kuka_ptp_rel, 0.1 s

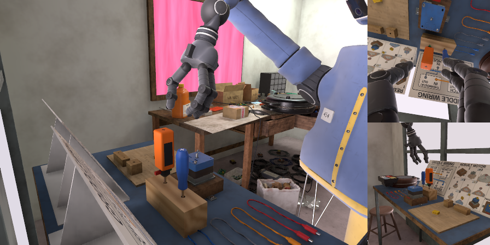R joints 136 24 -104 121 -64 17 61, 646 55 283, 34 19 -92, -64 77 -8, 69, tips 0 -48 177, 15 43 178, -15 43 178. Torso joints 518. Base. Camera 686 665 401, -6 -96 -26, -100 7 0

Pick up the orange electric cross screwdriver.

PTP_REL {A1 -0.40, A2 0.15, A3 0.04, A4 -0.37, A5 0.22, A6 -0.56, A7 1.28}
GRIP(64.9)
SET_index({index_x 0.0, index_y 1.5, index_z 0.5})
SET_middle({middle_x 0.0, middle_y 2.1, middle_z 0.5})
